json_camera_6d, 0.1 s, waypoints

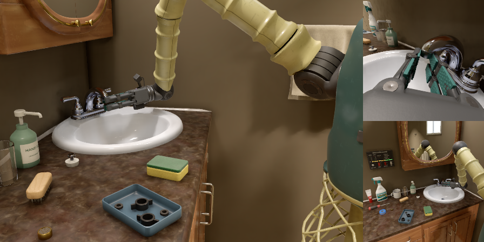R -268 -65 1221, -85 26 -46, -49 -5 87, 23. Camera 397, 1 -95 -31
{"arm": {"position": [-0.268, -0.065, 1.221], "rotation": [-0.205, -0.964, -0.169, -0.491, -0.049, 0.870], "gripper": 0.023}}

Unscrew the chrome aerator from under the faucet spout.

{"arm": {"position": [-0.268, -0.065, 1.219], "rotation": [-0.206, -0.963, -0.174, -0.381, -0.085, 0.921], "gripper": 0.000}}
